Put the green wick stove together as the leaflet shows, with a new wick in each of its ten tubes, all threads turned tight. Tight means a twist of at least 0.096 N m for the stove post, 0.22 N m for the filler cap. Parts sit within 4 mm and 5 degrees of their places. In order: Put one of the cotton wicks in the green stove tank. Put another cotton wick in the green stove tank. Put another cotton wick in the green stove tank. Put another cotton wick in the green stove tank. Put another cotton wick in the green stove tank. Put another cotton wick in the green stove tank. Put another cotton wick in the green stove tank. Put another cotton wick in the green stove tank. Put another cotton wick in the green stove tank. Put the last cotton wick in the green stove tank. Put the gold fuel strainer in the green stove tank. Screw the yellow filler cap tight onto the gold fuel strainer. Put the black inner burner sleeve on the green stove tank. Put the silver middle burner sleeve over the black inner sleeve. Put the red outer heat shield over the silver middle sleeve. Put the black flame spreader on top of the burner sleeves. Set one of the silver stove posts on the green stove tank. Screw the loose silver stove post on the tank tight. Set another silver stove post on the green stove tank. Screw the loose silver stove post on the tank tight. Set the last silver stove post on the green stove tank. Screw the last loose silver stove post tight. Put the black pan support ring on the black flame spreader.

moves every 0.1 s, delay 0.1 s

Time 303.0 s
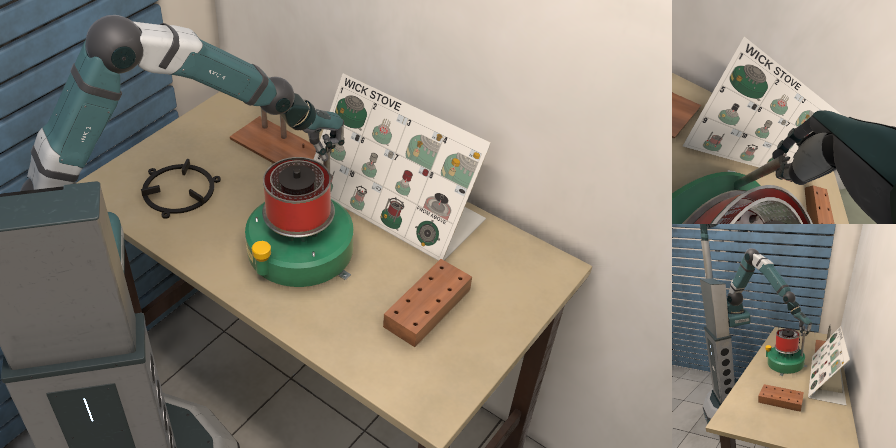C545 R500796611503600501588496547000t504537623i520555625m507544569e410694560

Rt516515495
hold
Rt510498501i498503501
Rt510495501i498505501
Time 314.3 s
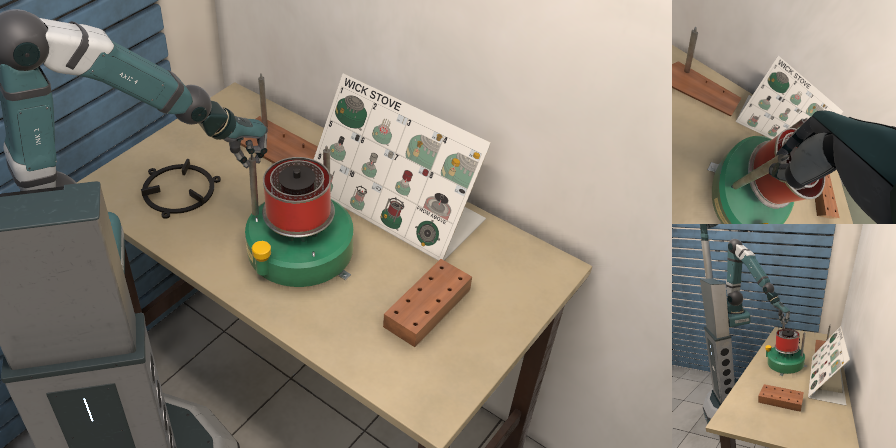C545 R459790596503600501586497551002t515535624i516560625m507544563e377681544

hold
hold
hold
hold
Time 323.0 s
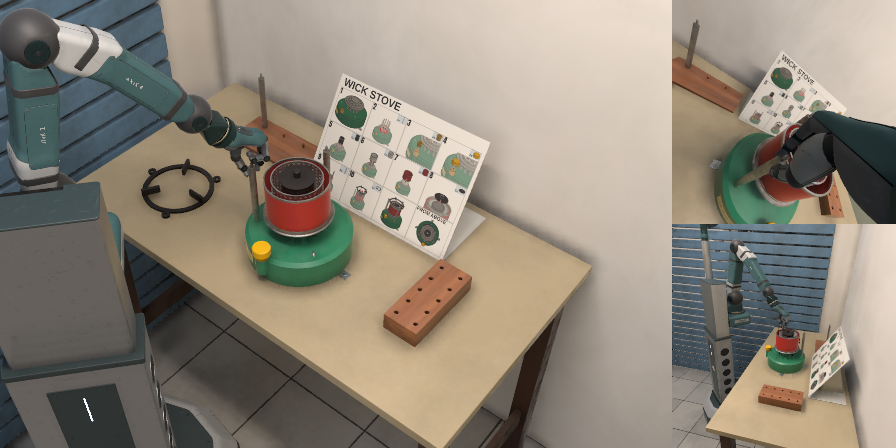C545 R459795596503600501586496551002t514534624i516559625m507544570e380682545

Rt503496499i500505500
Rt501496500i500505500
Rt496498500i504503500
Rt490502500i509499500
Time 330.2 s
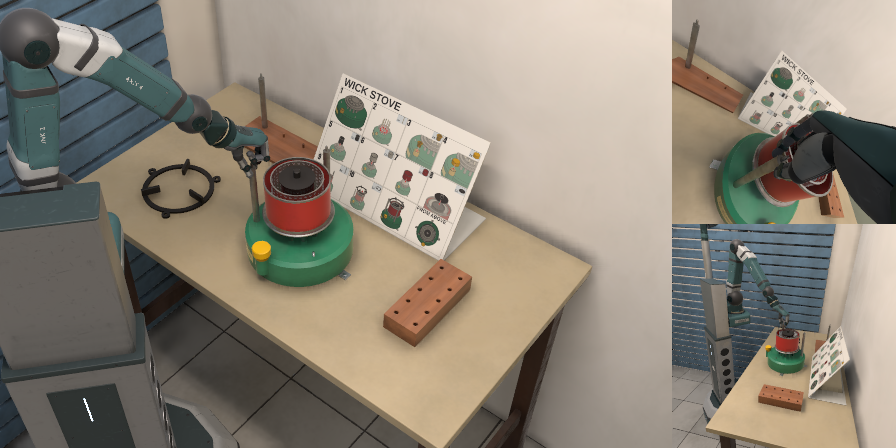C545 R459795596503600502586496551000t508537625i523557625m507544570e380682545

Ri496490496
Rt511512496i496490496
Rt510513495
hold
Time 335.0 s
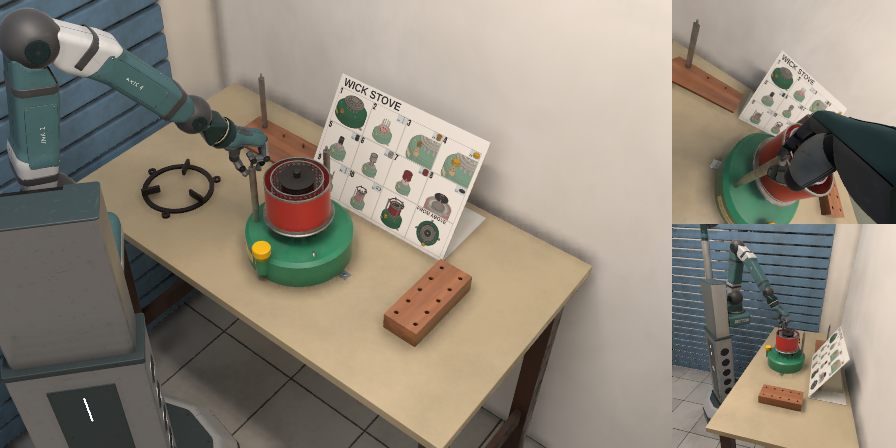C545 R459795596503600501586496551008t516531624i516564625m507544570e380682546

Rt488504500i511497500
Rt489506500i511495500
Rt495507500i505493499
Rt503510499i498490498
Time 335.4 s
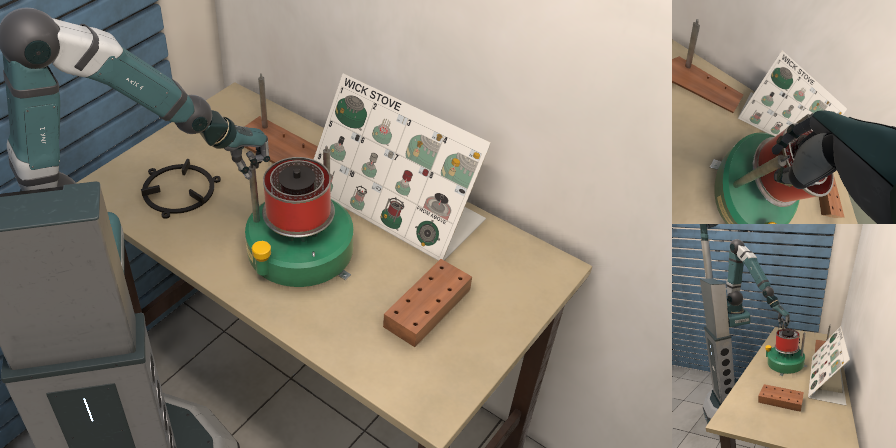C545 R459795596503600501586496551000t503537624i528558625m507544570e380682546

Rt509512498i494487496
Rt512509499i495491498
hold
Rt511508498i497493497
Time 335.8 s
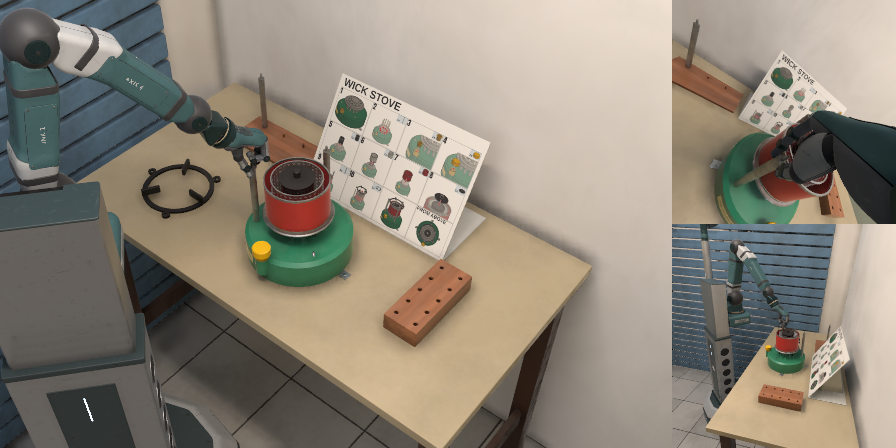C545 R459795596503600502586496551000t507537625i524556625m507544570e380682546

Ri496492496
Rt510510496
Rt510511496i496490496
Rt510512495
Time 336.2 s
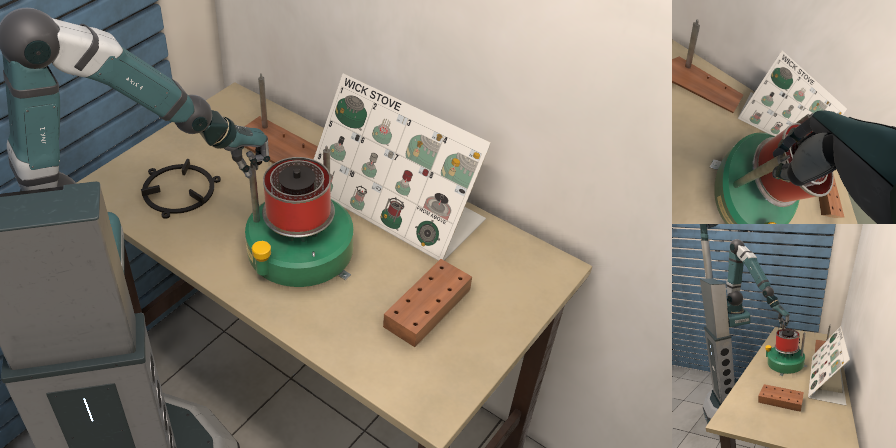C545 R459795596503600501586496551001t509535624i521558625m507544570e380682546

Rt510513495i497489495
Rt509514495
R500500500t505501500i498501500
Rt503499500i499503500
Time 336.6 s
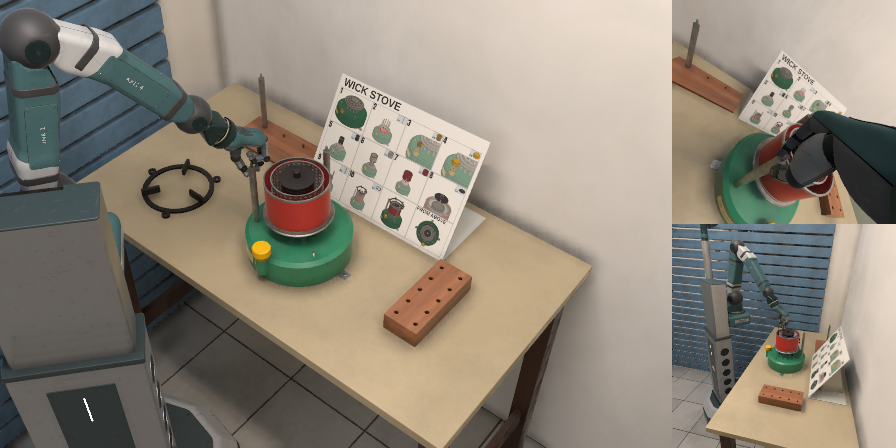C545 R459795596503600502586496551003t514534624i516559625m507544570e380682546

Rt502496500i499505500
Rt500497499i501504499
Rt494499500i505502500
Rt490502500i510498500
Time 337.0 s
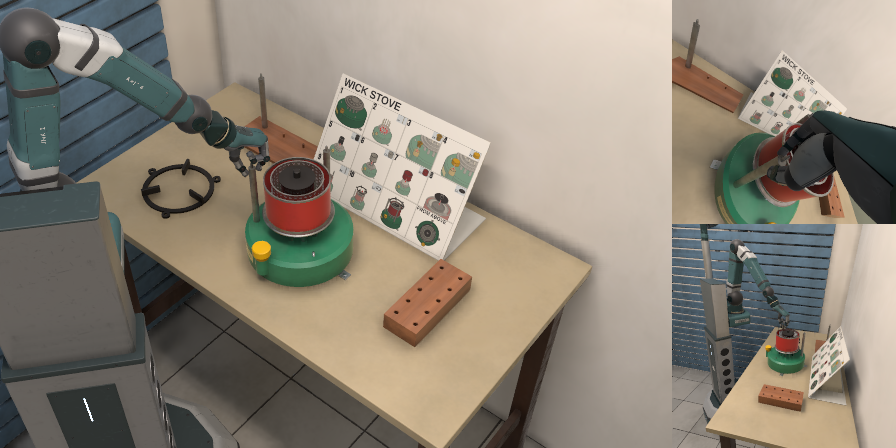C545 R459795596503600501586496551008t514530624i517564624m507544570e380682546

Rt488506500i511495500
Rt492507500i507494500
Rt500509499i501492499
Rt507511498i496489497
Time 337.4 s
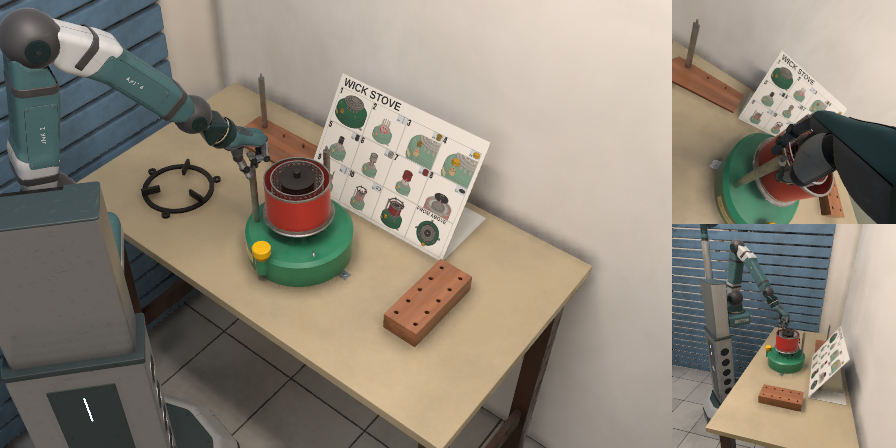C545 R459795596503600501586496551000t503537624i527558625m507544570e380682546

Rt510512497i494487496
Rt511508499i496492498
hold
Rt511508498i496493497
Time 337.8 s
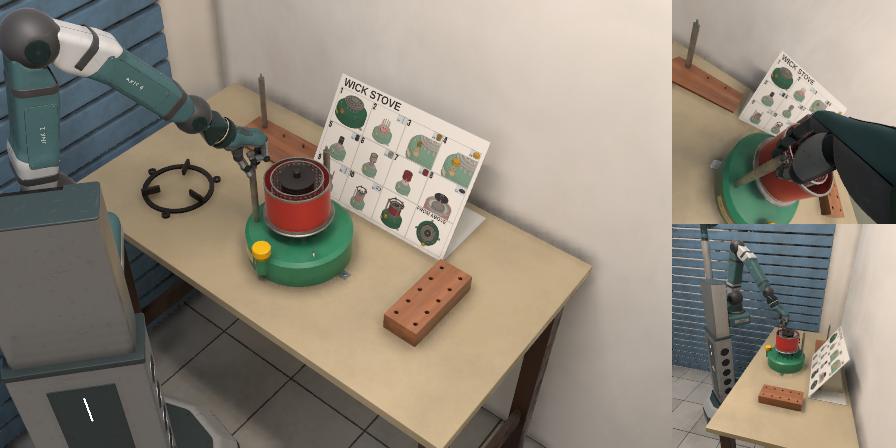C545 R459795596503600502586496551000t506537624i524555625m507544570e380682546

Rt511510497i496492496
Rt511511496i496491495
Rt511512495i497490495
Ri497490495
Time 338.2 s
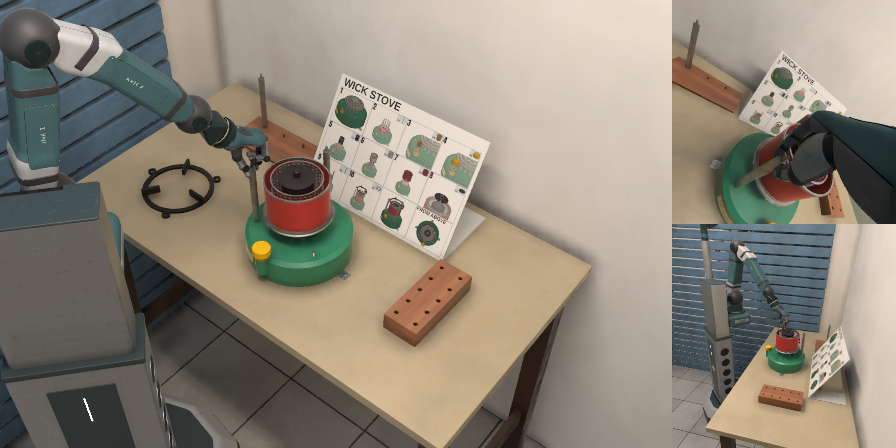C545 R459795596503600501586496551001t510535624i520558625m507544570e380682546

Rt510514495i498489496
R500500500
Rt504500500i498502501
Rt504496500i499505500
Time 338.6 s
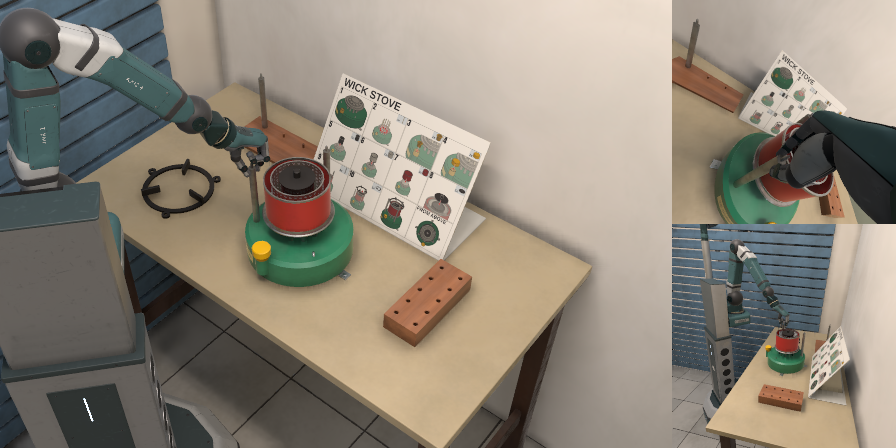C545 R459795596503600502586496551003t514534624i516560625m507544570e380682546

Rt502496500
Rt497498499i503503499
Rt491501500i508500500
Rt487505500i511496500
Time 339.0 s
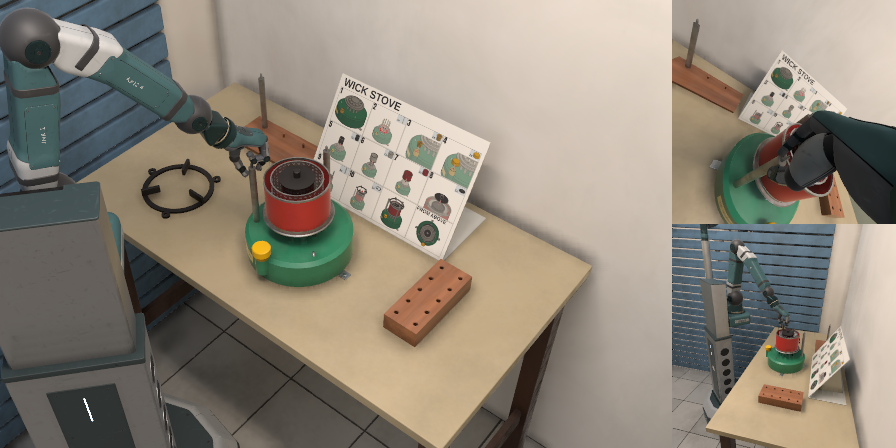C545 R459795596503600502586496551008t512531624i519564625m507544570e380682546

Rt489506500i510495500
Rt497508499i504493499
Rt505510499i497490498
Rt510512498i494487497
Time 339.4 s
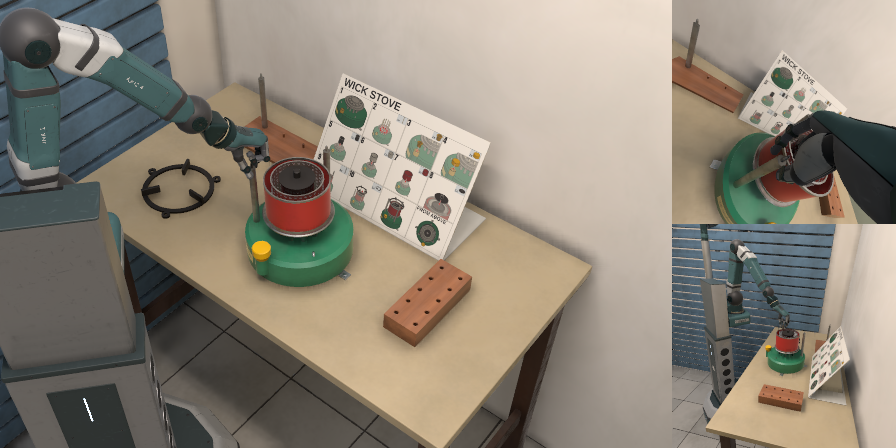C545 R459795596503600501586497551000t504538624i527556624m507544570e380682546

Rt511508499i495491498
Ri496493497
Rt511508498
Rt511510497i497492496
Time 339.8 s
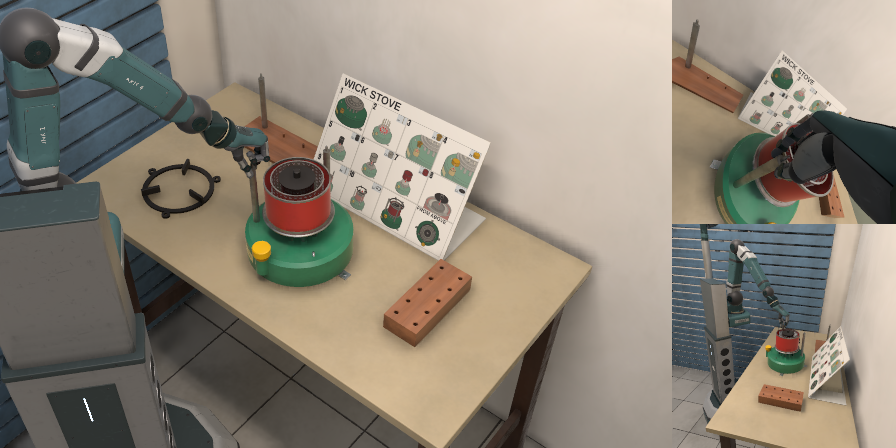C545 R459795596503600502586496551000t507537625i523556625m507544570e380682546

Ri497491496
Rt511511496i496491496
Ri496490496
Rt510513495
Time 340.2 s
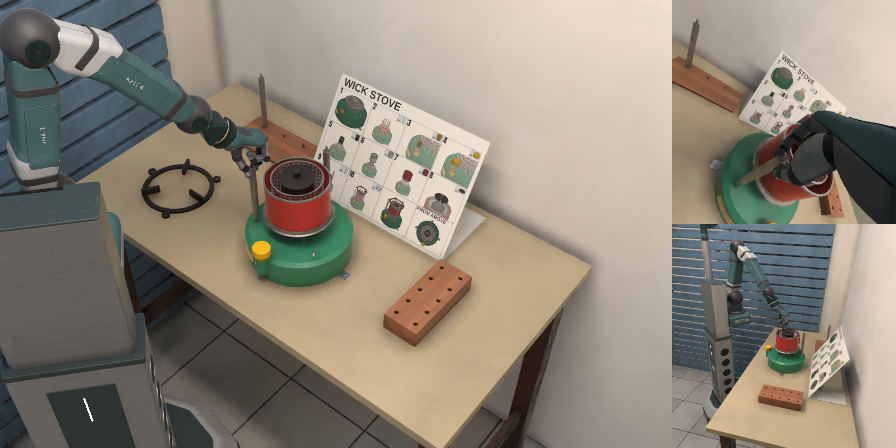C545 R459795596503600501586496551001t510535624i519558625m507544570e380682546

Rt509514495
Rt504500499i498501500
Rt504498500i498504500
Rt503496500i498505500
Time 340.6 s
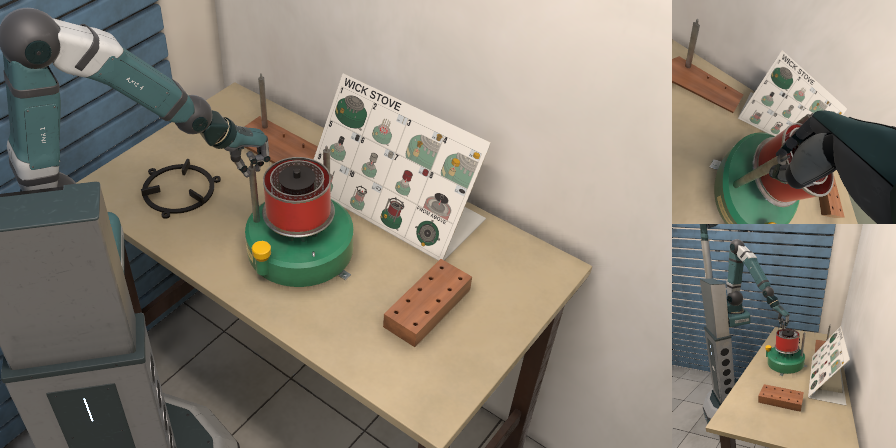C545 R459795596503600501586496551005t514532624i516561625m507544570e380682546

Rt499498500i501504500
Rt493500500i506501500
Rt489503500i511498500
Rt488506500i511495500
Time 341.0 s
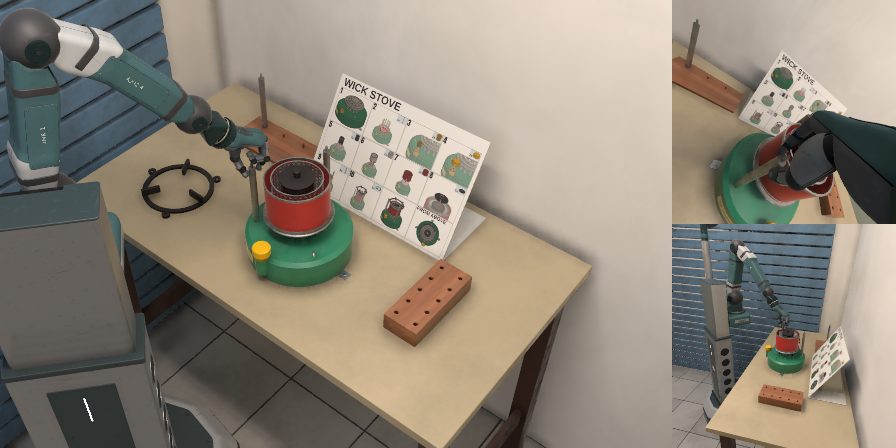C545 R459795596503600501586496551007t509531624i521563625m507544570e380682546

Rt494507499i507494499
Rt502509499i500491498
Rt509512498i495488497
Rt510512498i494488496
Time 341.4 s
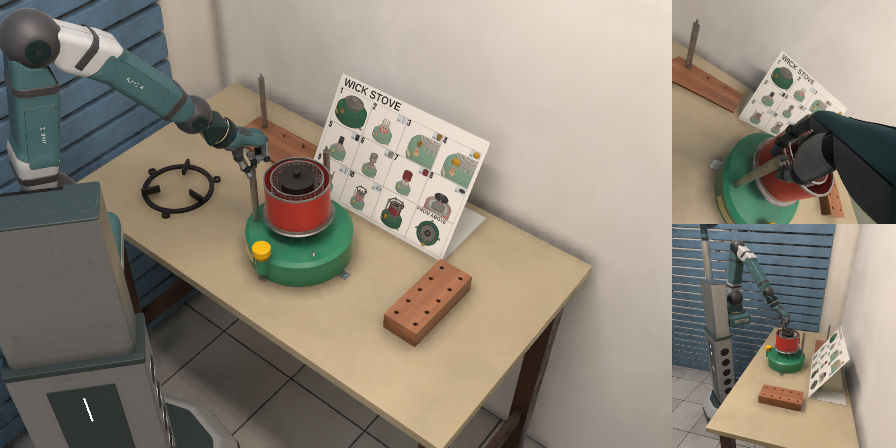C545 R459795596503600501586496551000t505539624i525555624m507544570e380682546

Rt511508499i496492498
Rt511508498i496493497
hold
Rt511510497i496492496
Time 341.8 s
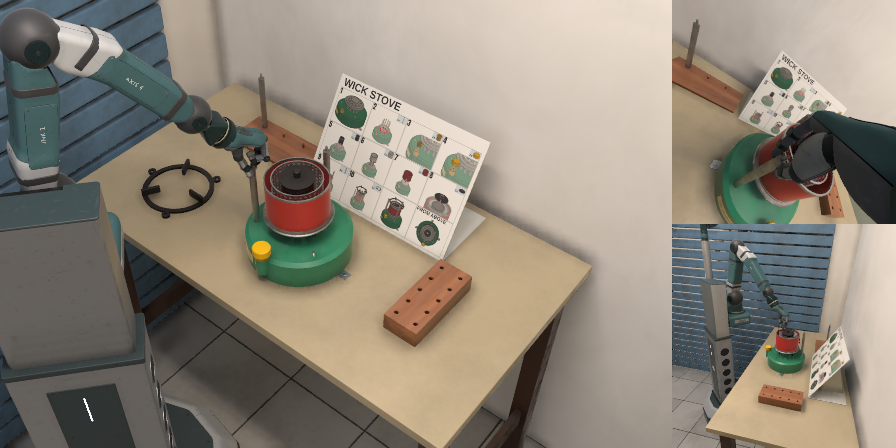C545 R459795596503600502586496551000t507537624i523556625m507544570e380682546

Rt511511496i496491496
Ri496490496
Rt510513495
Rt509514495
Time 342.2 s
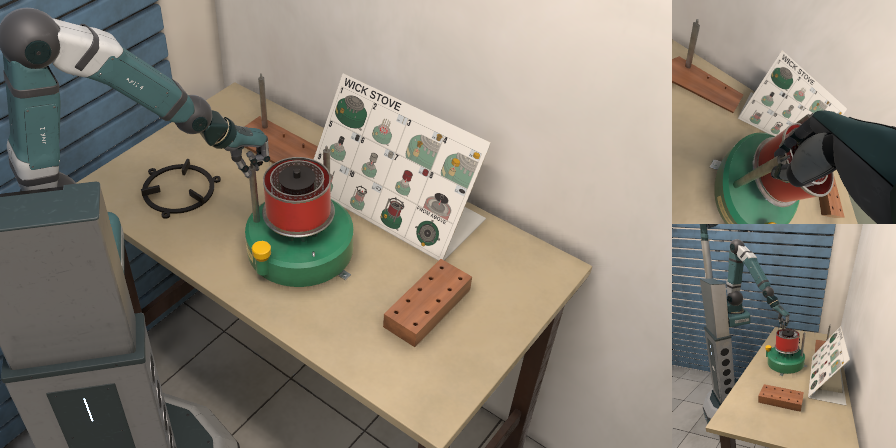C545 R459795596503600501586496551002t511534625i518558625m507544570e380682546

hold
Rt504499500i498503500
Rt504496500i498506500
Rt502496499
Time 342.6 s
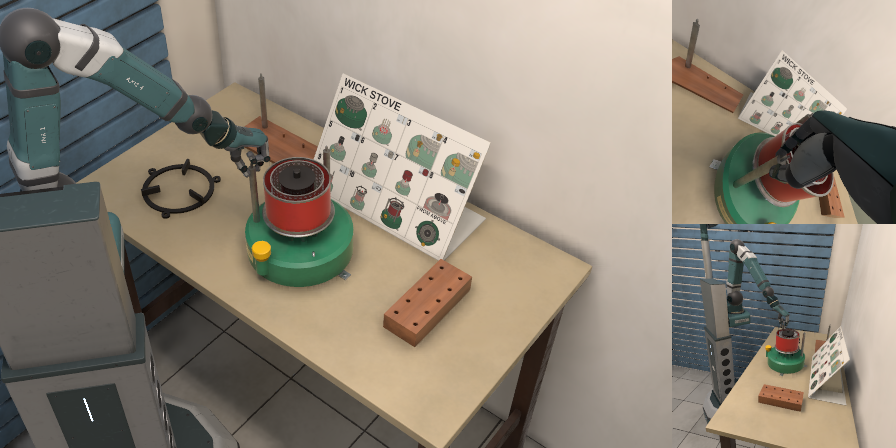C545 R459795596503600501586496551005t515532625i516561625m507544570e380682546

Rt496498499i504503499
Rt490502500i509499500
Rt487505500i511495500
Rt491507500i508494500
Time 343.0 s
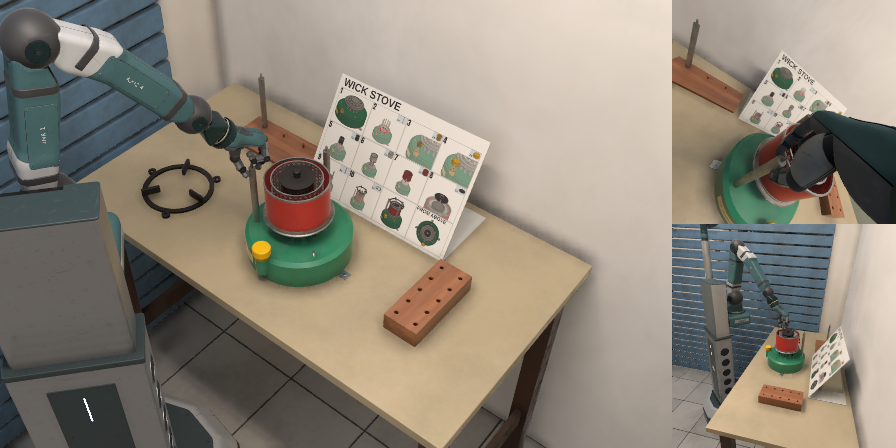C545 R459795596503600501586496551006t507532624i524562625m507544570e380682546

Rt498508499i502492499
Rt506511499i497490498
Rt510512498i495488496
Rt511508499i495492497
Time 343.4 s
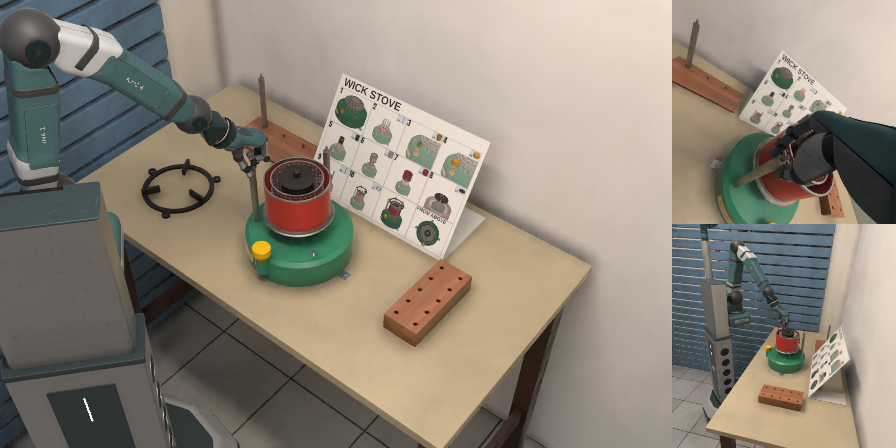C545 R459795596503600501586496551000t505539624i525555624m507544570e380682546

hold
Rt511508498
Rt511510497i497492496
Rt511511496i497491496
